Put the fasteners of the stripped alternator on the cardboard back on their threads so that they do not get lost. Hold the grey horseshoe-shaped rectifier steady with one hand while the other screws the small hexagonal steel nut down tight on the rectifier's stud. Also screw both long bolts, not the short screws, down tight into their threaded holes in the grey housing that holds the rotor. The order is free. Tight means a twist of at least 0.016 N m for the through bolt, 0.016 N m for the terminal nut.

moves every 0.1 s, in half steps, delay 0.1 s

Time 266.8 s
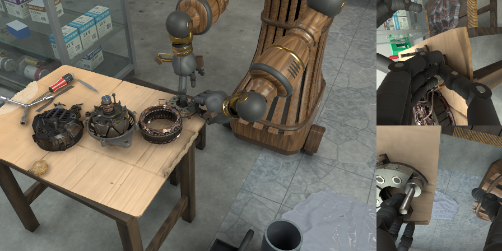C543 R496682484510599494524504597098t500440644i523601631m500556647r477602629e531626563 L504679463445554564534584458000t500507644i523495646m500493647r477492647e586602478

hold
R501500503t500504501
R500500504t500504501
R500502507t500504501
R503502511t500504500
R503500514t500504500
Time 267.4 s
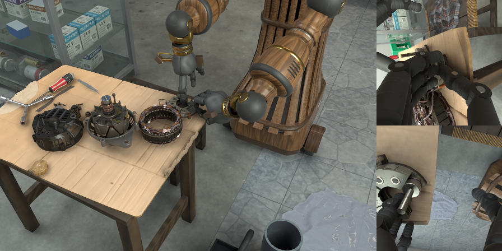C543 R496681485510599494524504597096t500442645i523601631m500556647r477602629e532626564 L504679463445554564534584458000t500507644i523495646m500493647r477492647e586602478

R501500514
R500500512t500499500
R501500510
R500500507t500498500
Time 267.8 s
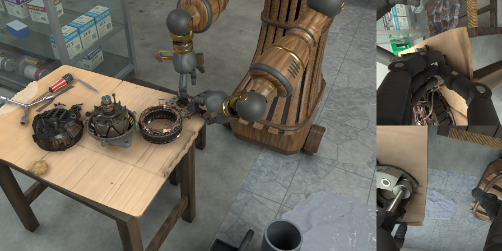C543 R497682488510599494524503597093t500445645i523601631m500556647r477602629e532626567 L504679463445554564534584458000t500507644i523495646m500493647r477492647e586602478

R500500504
R499498502
R499490497
R497480493
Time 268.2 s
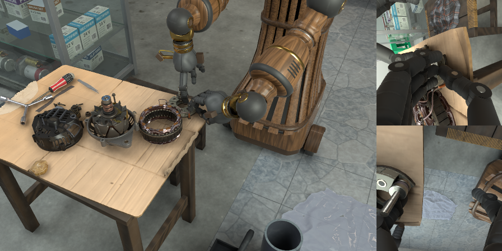C543 R497682489510599494524503597095t500443645i523601631m500556647r477602629e532627568 L504679463445554564534584458000t500507644i523495646m500493647r477492647e586602478

R499470494
R502464497
R503476499
R501492498
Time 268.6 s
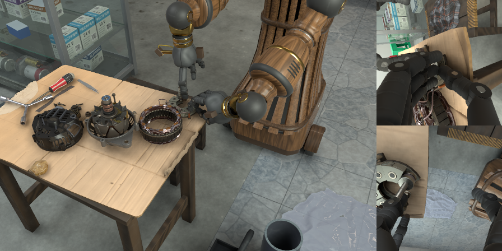C543 R497675488510599494524503597095t500443645i523601631m500556647r477602629e532626566 L504679463445554564534584458000t500507644i523495646m500493647r477492647e586602478

hold
R500500500
hold
hold
R500480500496492500500t500509500i500502498m500492500
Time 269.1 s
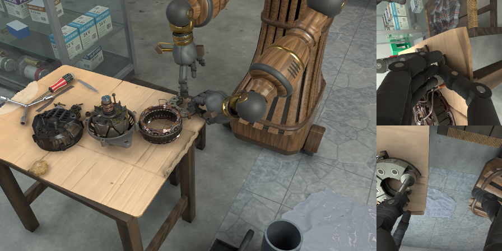C543 R497675488510599494524503597095t500443645i523601631m500556647r477602629e533626566 L504679463445554564534584458000t500507644i523495646m500493647r477492647e586602478

R501460498492478502500t500512499m500489500
R496458500487446506500m500488498
R488464500485416509500t500507498m500488492
R482470498484402511500t500504497m500488486
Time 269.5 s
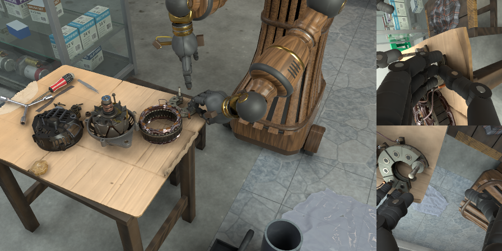C543 R496667488510599490494511599072t500453644i523600631m500543645r477602629e532626567 L504679463445554564534584458000t500507644i523495646m500493647r477492647e586602478

R476474497484400511500t500505495m500489487
R475478499484400514500t500507492m500490492
R477480500483398516500t500513487m500490497
R478484501483398516500m500490499
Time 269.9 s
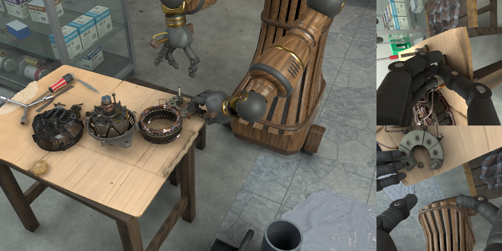C543 R491661488510598485425517564050t500461638i523600631m500529631r477602629e526627568 L504679463445554564534584458000t500507644i523495646m500493647r477492647e586602478

R480488502484400518500t500507493m500492499
R483490501486402519500t500504498m500494500
R487490502488402519500t500504500m500495500
R490492501490402517500t500505501
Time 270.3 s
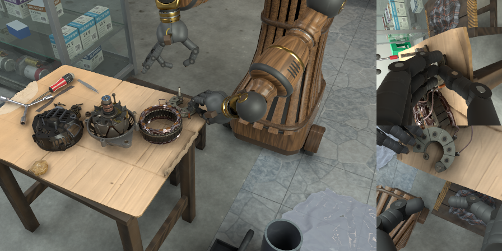C543 R487659488509598481401508492030t500471628i523600631m500519631r477603629e520626571 L504679463445554564534584458000t500507644i523495646m500493647r477492647e586602478

R493494503491402518500t500508501
R496496502490402520500t500506500
R499496502491402518500t500505500
R501498503491404518500t500504500
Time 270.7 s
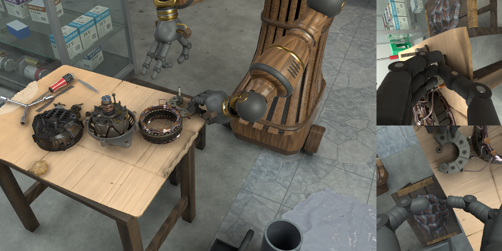C543 R486658488510598481434492425021t500478629i523600631m500517631r477602629e518626572 L504679463445554564534584458000t500507644i523495646m500493647r477492647e586602478

R503500499490404517500t500500499i500502498m500498499
R506502499490404517500t500503500m500500499
R507504500491404518500t500501499m500497499r500499501
R507504500490404520500t500502500i500503497m500501500r500501500
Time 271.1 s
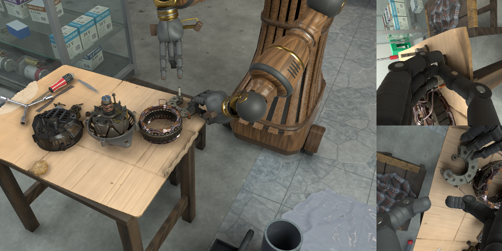C543 R487658488510598481503481402018t500480629i523599632m500516630r477602629e518626572 L504679463445554564534584458000t500507644i523495646m500493647r477492647e586602478

R508504498490404520500i500504496m500501501
R510506495491404518500
R510506492491404518500
R510506492488404519500
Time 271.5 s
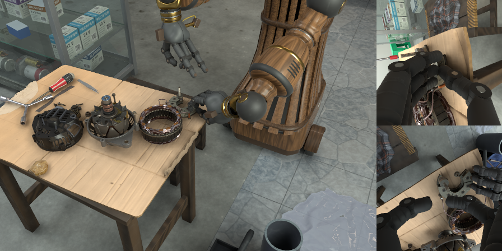C543 R489659487510598482571480432017t500481629i523599632m500516631r477602630e521627571 L504679463445554564534584458000t500507644i523495646m500493647r477492647e586602478

R511508490490404517500
R510508487491404518500
R509508485491406518500
R510508483491408518500
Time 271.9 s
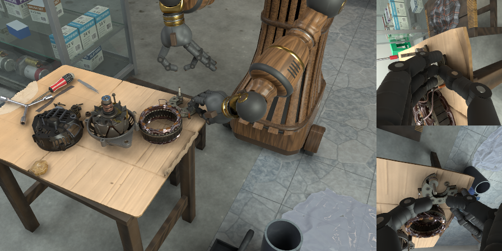C543 R491661485510598482599490500017t500481629i523599632m500516631r477602630e524627568 L504679463445554564534584458000t500507644i523495646m500493647r477492647e586602478

R510510480490416517500
R508514479494450510500
R508520479
R510530476
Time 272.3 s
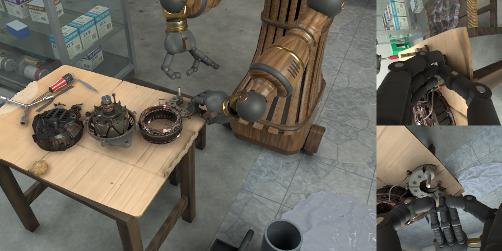C543 R493664480510598481588500547017t500481629i523599632m500516631r477602630e528626565 L504679463445554564534584458000t500507644i523495646m500493647r477492647e586602478

R512536472500500500500
R509540477
R507538485
R505532491
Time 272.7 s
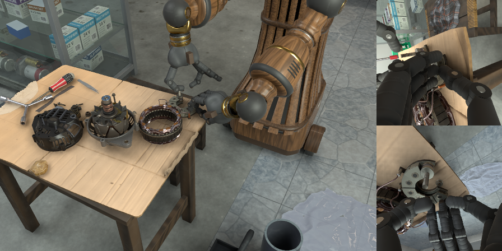C543 R495672475510598482588500547017t500481629i523599632m500516631r477602630e531626560 L504679462445554564534584458000t500507644i523495646m500493647r477492647e586602478

R503524495
R501514498
hold
R500500500
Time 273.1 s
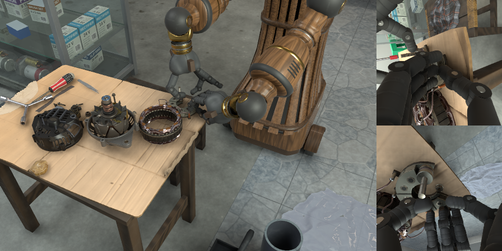C543 R496677474510598482588500547017t500481629i523599632m500516631r477602630e531626560 L504679463445554564534584458000t500507644i523495646m500493647r477492647e586602478

hold
R501500498
R502510497
R503520495
R504528493
R504530493
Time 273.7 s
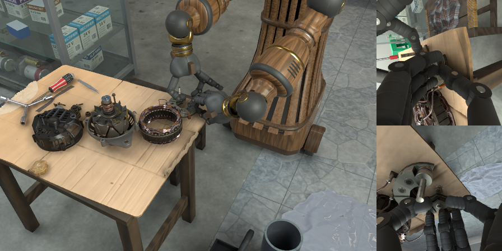C543 R496679474510598481588500547017t500481629i523599632m500516631r477602630e531625560 L504679463445554564534584458000t500507644i523495646m500493647r477492647e586602478

R503524495
R502520497
R501520498
R499512497t500497502
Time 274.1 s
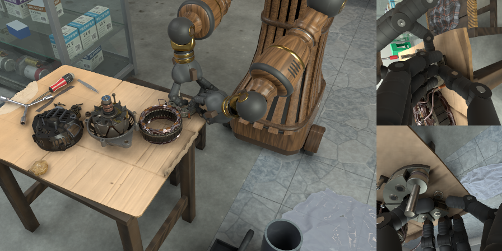C543 R497684473509598481588501547015t500484628i523599632m500516631r477602630e532625559 L504679463445554564534584458000t500507644i523495646m500493647r477492647e586602478

hold
hold
R498504499t500497502
Rt500496502
Rt500503501i500503497m500495500r500501499
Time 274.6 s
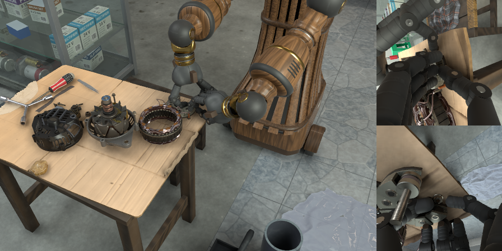C543 R497685472509598481588501547015t500483628i523599632m500516631r477602630e532625559 L504679463445554564534584458000t500507644i523495646m500493647r477492647e586602478

Rt500504501
Rt500502501m500495500
Rt500498500m500495500r500501499
Rt500500499m500498498
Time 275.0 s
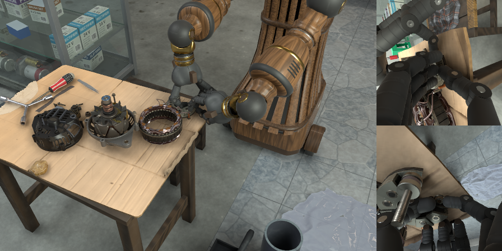C543 R497685472509598481588501547008t500486629i523599633m500512631r477601630e532625559 L504679463445554564534584458000t500507644i523495646m500493647r477492647e586602478

Rt500502499i500501499m500496497r500498501
Ri500498502r500495504
Rt500503499i500496503m500496498r500494505
Ri500496503r500496503
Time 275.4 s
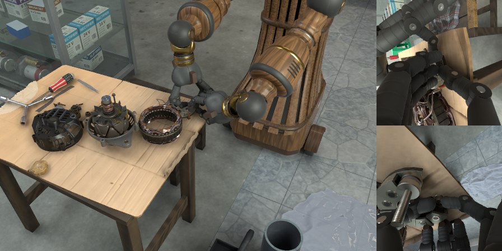C543 R497685472509598481588501547007t500486628i523596635m500511630r477595635e532625559 L504679463445554564534584458000t500507644i523495646m500493647r477492647e586602478

R500498500i500497503
R500494500i500496503r500498501
R500490500i500498502m500497499r500498501
R499484502t500502499i500501499m500498499
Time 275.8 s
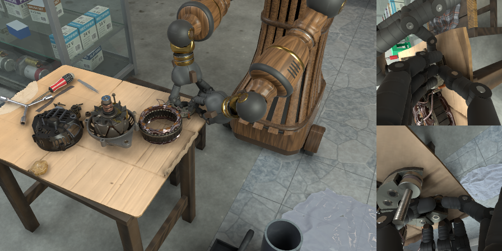C543 R497685472510598481588500547007t500486629i523592638m500511630r477592638e532625559 L504679463445554564534584458000t500507644i523495646m500493647r477492647e586602478

R498480503r500498501
R497478505
R497474505i500500499
R499472506
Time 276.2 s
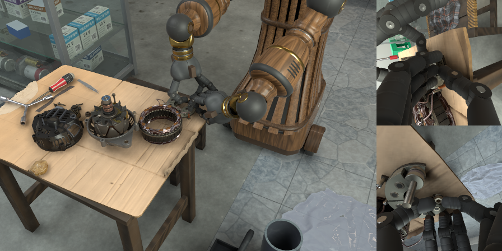C543 R496680473510598481588500547007t500486629i523593637m500511630r477589639e532625559 L504679463445554564534584458000t500507644i523495646m500493647r477492647e586602478

R498476503i500498501r500501499
R498482503
R499490502
hold
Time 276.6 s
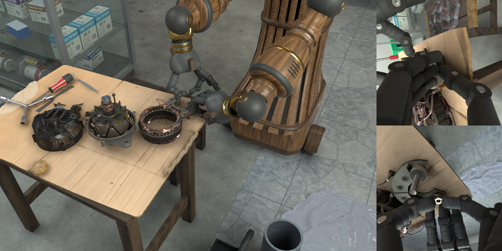C543 R496675474510598481588500547007t500486629i523591638m500511630r477590639e532625560 L504679463445554564534584458000t500507644i523495646m500493647r477492647e586602478

hold
R499486497
R499472497
R497466505
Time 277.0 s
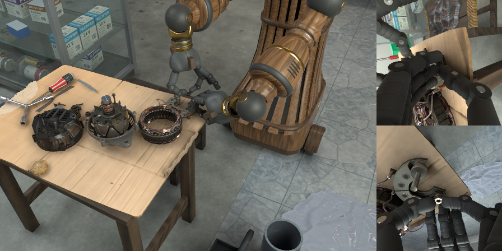C543 R496673474510598481588500547007t500486629i523591638m500511630r477590638e532625559 L504679463445554564534584458000t500507644i523495646m500493647r477492647e586602478

R493468515
R489472521
R486474527501506498500
R484476530505540491500
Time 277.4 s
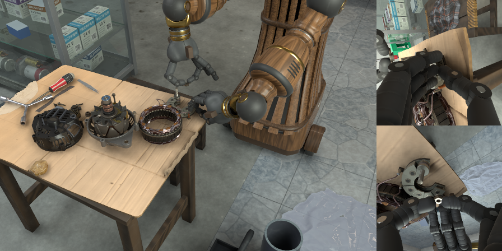C543 R494666477510598481589500546007t500486629i523591638m500511630r477590638e530626561 L504679463445554564534584458000t500507644i523495646m500493647r477492647e586602478

R484478530508576486500
R487482525509592482500
R488486523510594480500m500498500
R490488517510594480500t500503498i500498501m500497499r500499501
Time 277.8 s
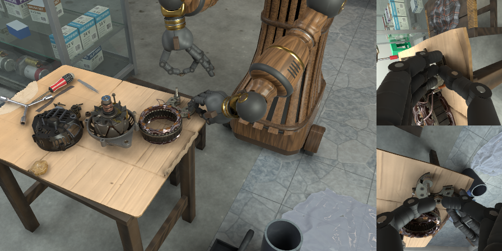C543 R491662483510598481599488491007t500486628i523591638m500511630r477590638e526626566 L504679463445554564534584458000t500507644i523495646m500493647r477492647e586602478

R490490513510594483500i500497502r500498502
R492494509510594483500t500504498i500495503m500495498r500496503
R493496507509592482500i500495503r500495503
R495498504509594482500i500495503r500497501
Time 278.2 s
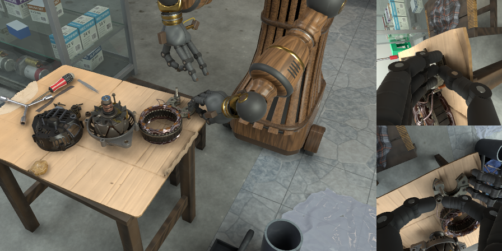C543 R489660486510598481565480427006t500487628i523587640m500511631r477588640e523627569 L504679463445554564534584458000t500507644i523495646m500493647r477492647e586602478

R496500500510596480500r500498501
R497500498510598480500r500497501
R498502496512598481500 L500498500
R497502493512596481500 L502496501
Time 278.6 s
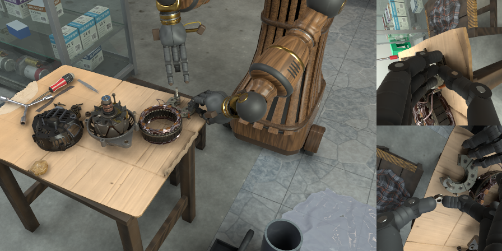C543 R488660486510598481496482402006t500487628i523583642m500511631r477583642e521626570 L504679463445554564534584458000t500507644i523495646m500493647r477492647e586602478

R498502492514598485500 L499496502
R499504490520600487500 L498494503
R500506488522600488500 L498496503
R497506489524600491500 L497500505
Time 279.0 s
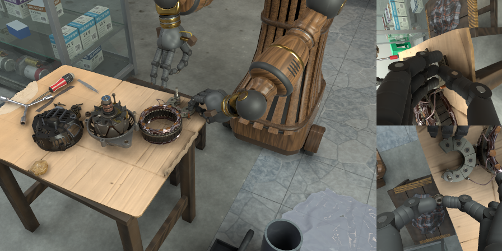C543 R488661484509599487427498431006t500487628i523583642m500511631r477582643e522626565 L503679463445554564535584458000t500507644i523495646m500493647r477495646e586604480

R500506488525600494500 L496502502
R500508488523602498500 L499504502
R500508488522600502500 L500504500
R500508488521590504500 L499504502
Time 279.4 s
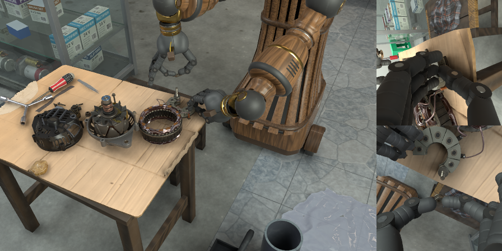C543 R487663482507600499400507503006t500487628i523583643m500511631r477582643e523625557 L503679463445554564534584458000t500507644i523495646m500493647r477494647e586603479

R502510489518552504500 L499504502
R501510491517516503500
R502512489515502502500t500502499r500501500
R502514492514500504500t500501500i500502499m500496498r500504499
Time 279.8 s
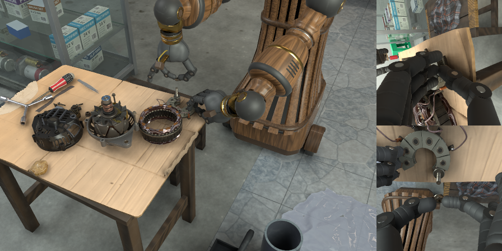C543 R488665480506599511407501536006t500487628i523583643m500511631r477582643e525623549 L503679463445554564534584458000t500507644i523495646m500493647r477493647e586603478

R502508497508500502500i500504498r500505497
Ri500505497r500505497
Ri500505497
hold
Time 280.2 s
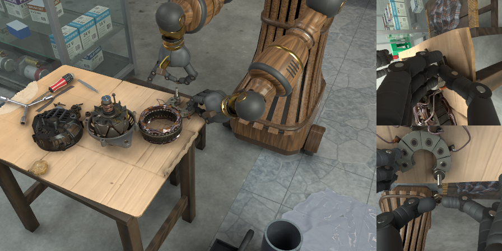C543 R488667479504599516407498536006t500486629i523587640m500511631r477588640e525622545 L503679463445554564534584458000t500507644i523495646m500493647r477493647e586603478

R498500499500498500500r500502499
R498502496499490502500
R494504494498482503500
R494508491496476502500
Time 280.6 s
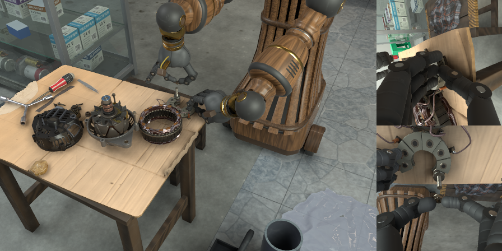C543 R487667479503599515405498531006t500486629i523590639m500511631r477590639e526621545 L503679463445554564534584458000t500507644i523495646m500493647r477493647e586603478

R493510493496476502500
R495510497
R498508499499496502500
hold
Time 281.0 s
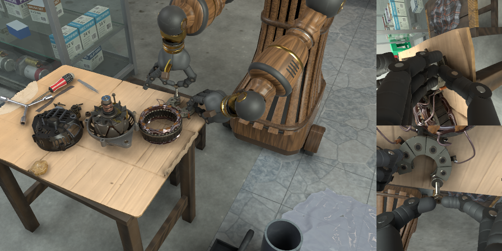C543 R486669477499599514402497519006t500486629i523590639m500511631r477590639e526621545 L503679463445554564534584458000t500507644i523495646m500493647r477493647e586603478

hold
hold
R503500499
R503502499
hold
